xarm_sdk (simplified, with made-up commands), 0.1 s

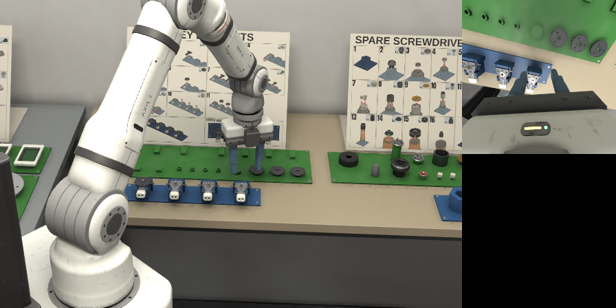R 573 105 68, 1 0 -100, 88 -48 0, 49. Base. Camera -545 -913 1024, 62 59 -52, 70 -71 2
arm.set_servo_cartesian([572.8, 105.0, 67.6, 179.7, -0.1, 61.3])
arm.set_gripper_position(382)
base.move(0.0, 0.0, 0.0)

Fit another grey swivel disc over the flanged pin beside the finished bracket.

arm.set_servo_cartesian([587.3, 111.7, 65.3, 179.7, -0.1, 76.3])
arm.set_gripper_position(386)
base.move(-0.1, 0.0, 0.0)
